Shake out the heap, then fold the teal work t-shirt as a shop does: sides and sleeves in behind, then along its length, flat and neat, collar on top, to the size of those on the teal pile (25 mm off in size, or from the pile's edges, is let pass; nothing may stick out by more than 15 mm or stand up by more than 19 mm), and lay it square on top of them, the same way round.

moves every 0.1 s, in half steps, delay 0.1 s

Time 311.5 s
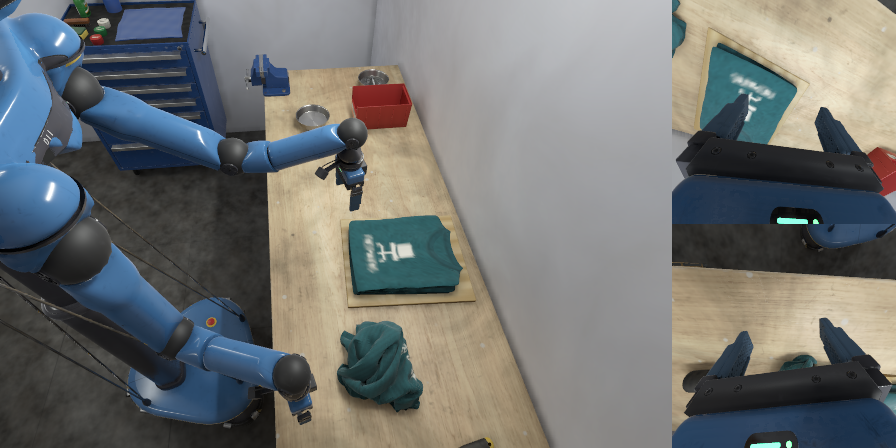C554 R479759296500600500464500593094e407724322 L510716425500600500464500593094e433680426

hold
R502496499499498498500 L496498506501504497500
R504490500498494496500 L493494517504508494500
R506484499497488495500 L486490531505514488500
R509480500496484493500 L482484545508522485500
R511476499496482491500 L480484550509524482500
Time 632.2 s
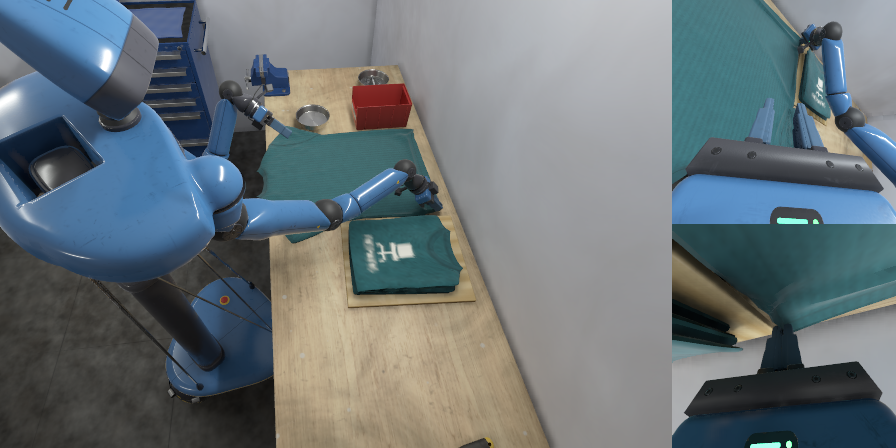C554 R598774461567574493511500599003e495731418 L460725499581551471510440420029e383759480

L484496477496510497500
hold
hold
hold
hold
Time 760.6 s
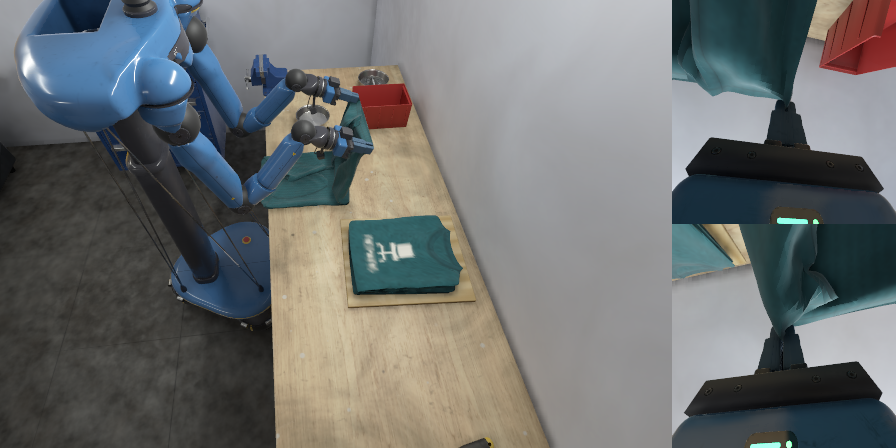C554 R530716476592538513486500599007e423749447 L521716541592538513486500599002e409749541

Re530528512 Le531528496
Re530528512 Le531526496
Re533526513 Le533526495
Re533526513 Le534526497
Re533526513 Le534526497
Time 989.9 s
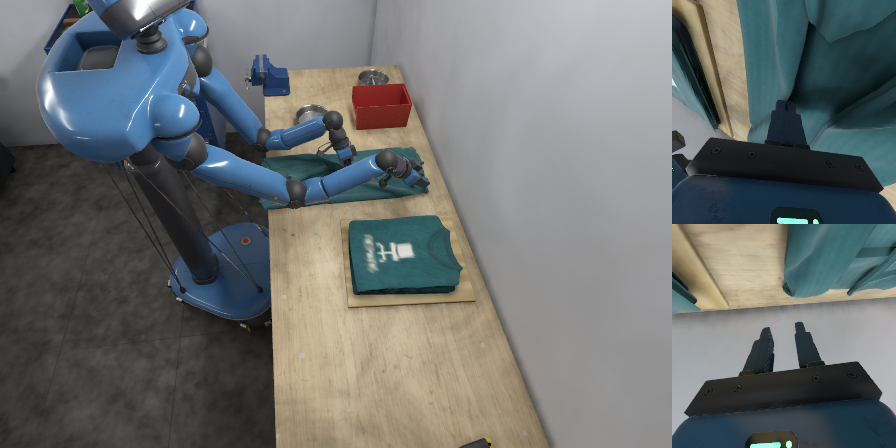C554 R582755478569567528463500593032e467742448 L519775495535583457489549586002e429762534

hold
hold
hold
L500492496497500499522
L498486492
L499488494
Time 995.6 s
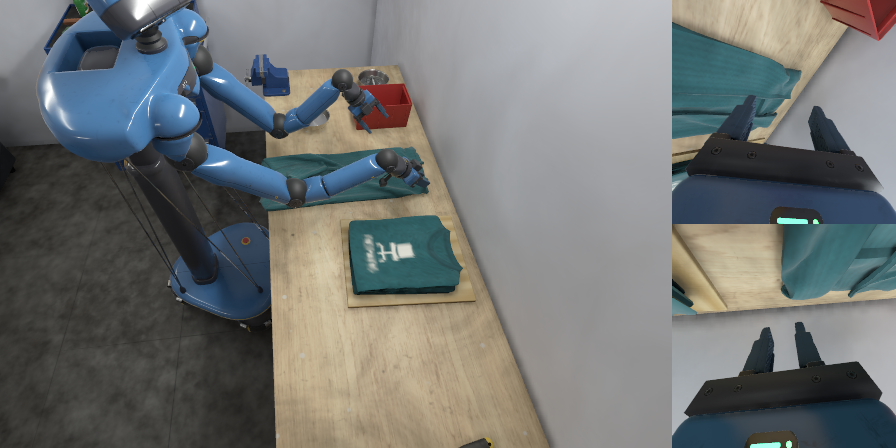C554 R583757479569567526465500594032e467742449 L544741538562578501570444545075e447748540

R503504505500502500500 L529512506481476494500
R503506505501504502500 L529514506482478495495
R503506505 L529514506482478495500
R501506506498502501500 L529514506482476495494
R501506506 L530514503482476495500
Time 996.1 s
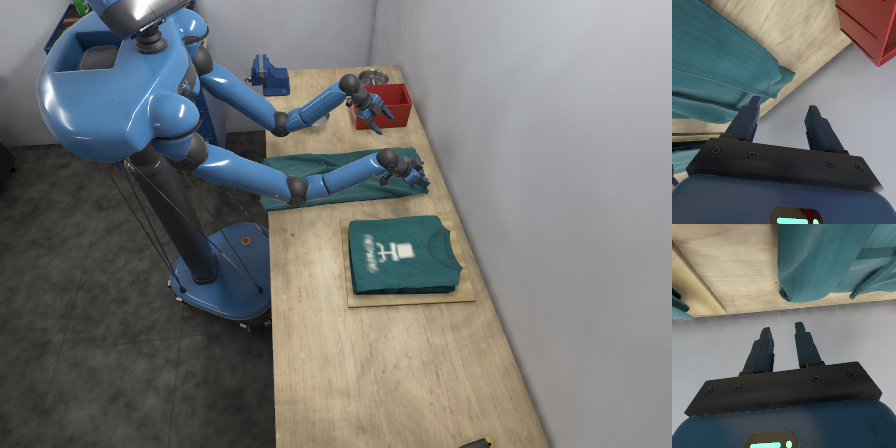C554 R584759480569568524467500595032e468741451 L552745539565576501555452568058e448747541

R501504506500502500500 L530514503480476496495
R503506505 L531516505479478494500
R503506505500502500500 L531518505479478494495
R501506506500504500500 L531520505478478495500
R501506506 L533520504478480495496
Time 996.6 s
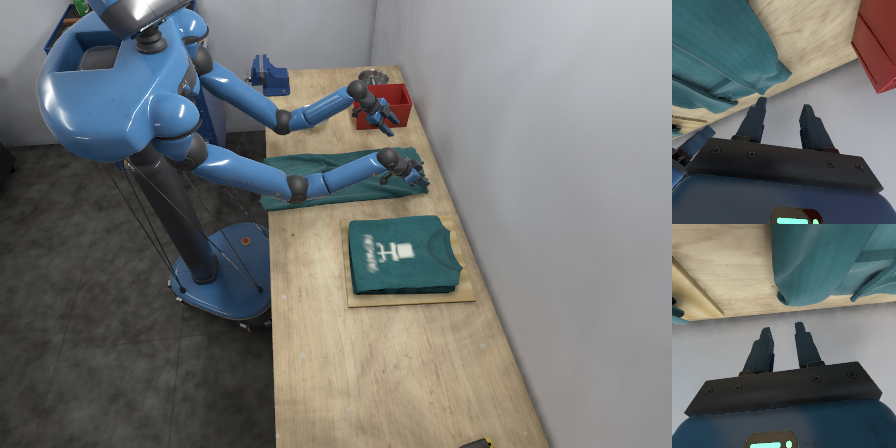C554 R585761482570568522469500595032e468741452 L561750540568573502535465587048e450745541

R503508505500502500500 L533524504478480495500
R503508505500502500500 L533526504478480495495
R501508506500502500500 L533528504478480495500
R501506506500502500500 L535530503478480495496
R502508508500504500500 L535532503478478495500
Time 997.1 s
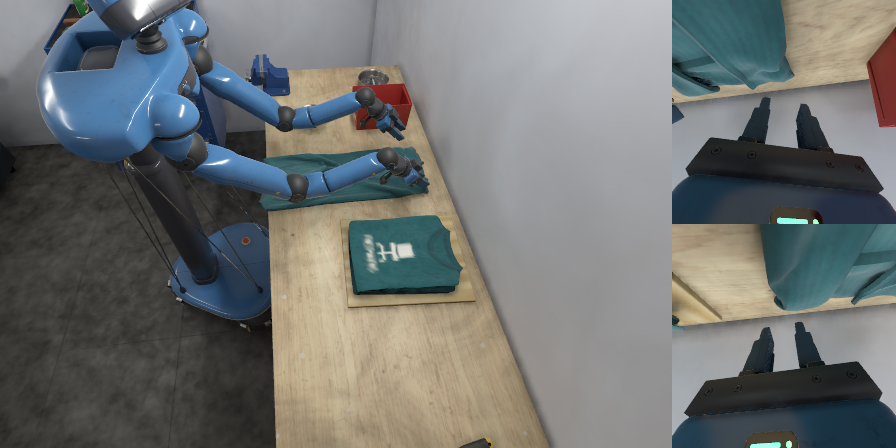C554 R585763484570568521471500596032e468740453 L571758542571571499516484597035e453742542

R504508507 L533530504479480494497
R503506505 L528524502483484497500
R501504502 L519520502488488497500
R498502501500502500500 L509508500
hold
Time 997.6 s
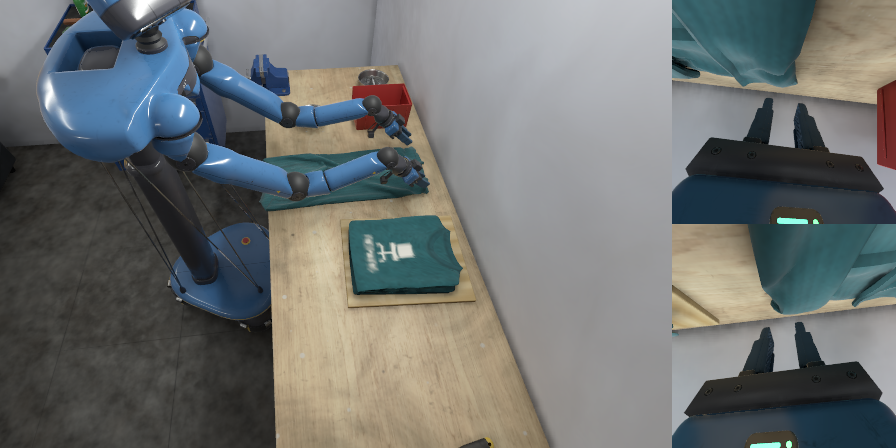C554 R586765485570568519473500596032e468740454 L578765542573568500501500600032e456737543

L497498499500500500500
hold
R500502500500500500503 L500500500500500500503
R503506501 L503506501
R503512501500500500505 L504512500500500500506
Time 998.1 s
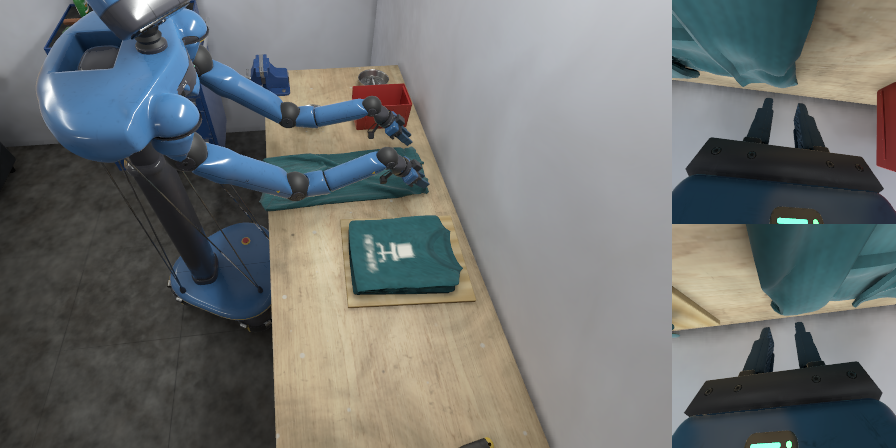C554 R586765485571568519474500596032e468740454 L578765542573568500501500600034e456737543

R505518502 L506518499
R505524502500500500507 L506522499
R505526502 L506524499
R505526502 L506526499500502500500
R504526503 L504526500
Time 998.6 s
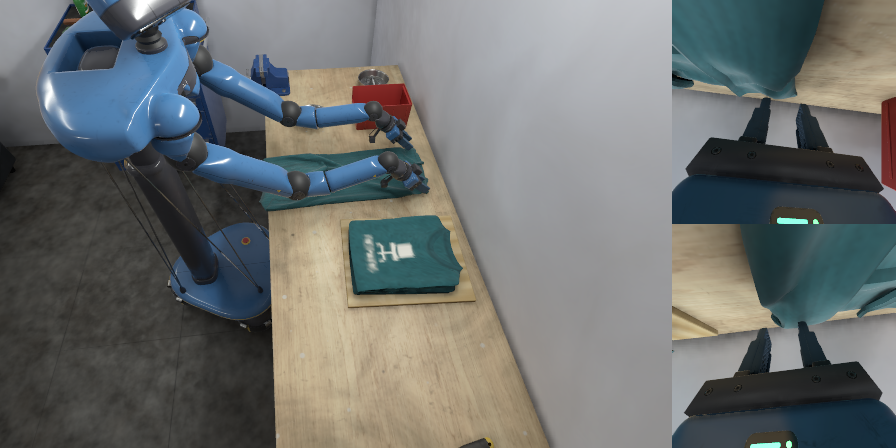C554 R587771486570568519474500596040e469739455 L580771542573568499501500600038e457736543

R504526503 L503526501500500500503
R501520502 L502522499500500500503
R500512500 L502514499500500500503
R500508500 L500506500500500500503
hold
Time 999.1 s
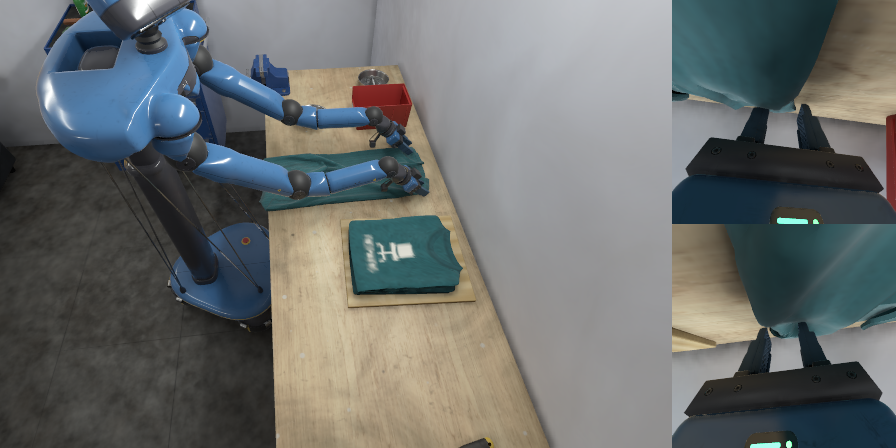C554 R588777486571568519474500596040e469738455 L581777542573568499501500600041e458734543

hold
hold
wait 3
L500502500
R500502500
L500502500
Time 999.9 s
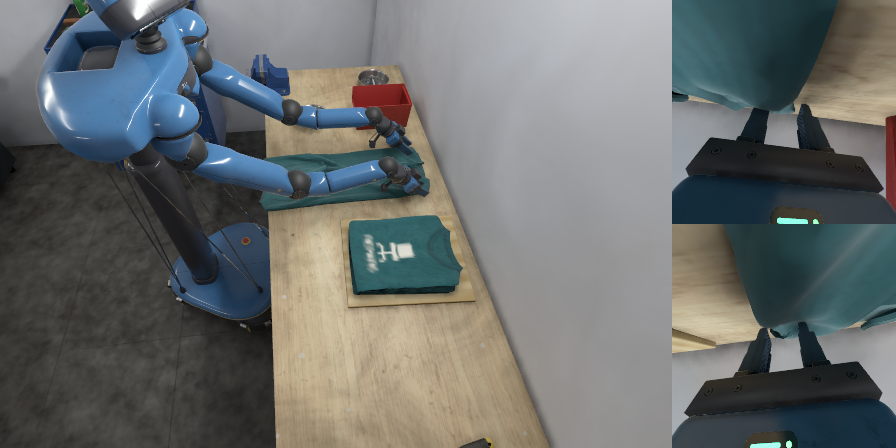C554 R588777486571568519474500596040e469738455 L581777542573568499501500600041e458734543

hold
L500502500
L500504500
R501502502500498500491 L501502497500500500489
R500502504 L502502495
R499502507500500500481 L501502493500500500480
R500502509 L500502491
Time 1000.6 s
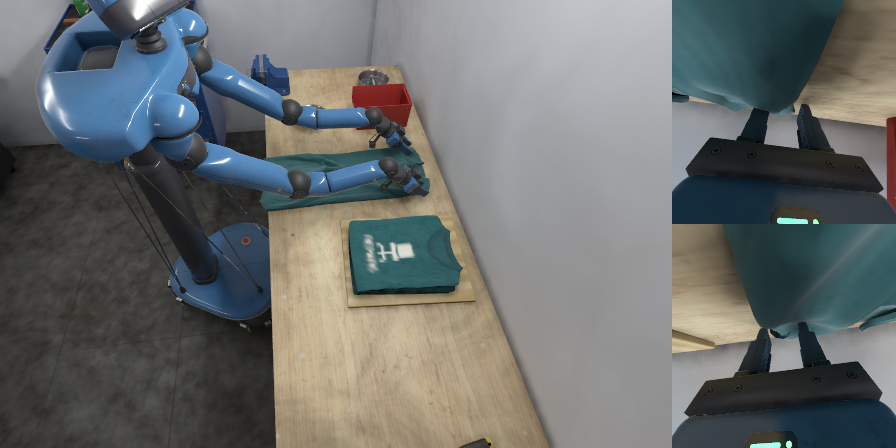C554 R588777487570568520473500596036e469738455 L581778542573568499501500600041e458734543

R499502507500500500492 L500502491500500500473
R499502507 L501502493
R499502507498500501493 L502502495501500502492
R498502510498500501493 L503504492501500502493
R500502509
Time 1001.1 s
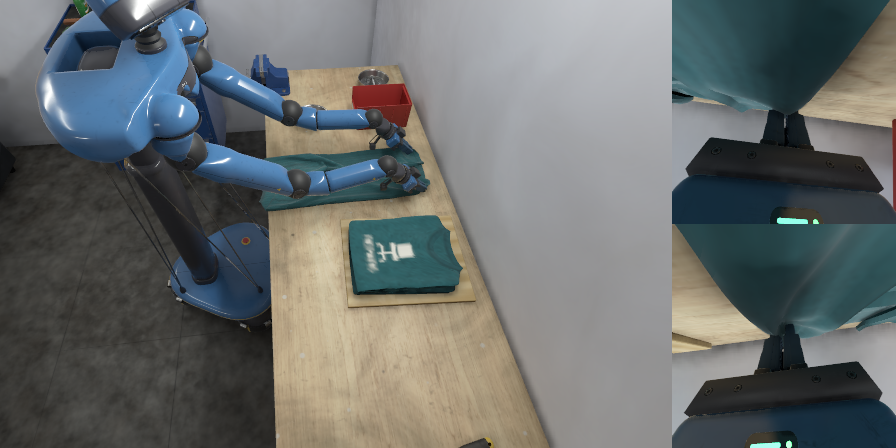C554 R588777489571568519473500596006e469738456 L581778539573568499501500600008e458734541

L501504497
hold
R501504502
hold
hold
R496492500502500499500 L495492498499500498500
